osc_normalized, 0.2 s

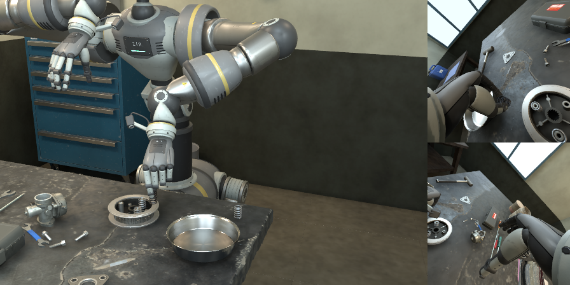R 597 33 297, 0 0 -100, 100 0 0, 81, tips 13 -10 103, 18 89 104, 3 90 105, -11 90 102, -24 88 86. L 668 263 90, -1 0 -100, -95 -30 0, 5, tips 12 -27 104, 13 -53 105, 5 -37 54, -8 -34 49, -18 -34 44. Camera 1482 700 521, -89 -32 -33, -35 94 2

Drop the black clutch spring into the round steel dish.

[0.000, 0.001, 0.000, 0.000, 0.000, 0.000, -1.00, 0.000, 0.000, 0.000, 0.000, 0.000, 0.000, 0.000, 0.000, 0.000, 0.000, 0.000, 0.000, 0.000, 0.000, 0.000, 0.060, 0.276, -0.001, 0.000, 0.000, 0.000, 1.00, 0.000, 0.000, 0.000, 0.000, 0.000, 0.000, 0.000, 0.000, 0.000, 0.000, 0.000, 0.000, 0.000, 0.000, 0.000]
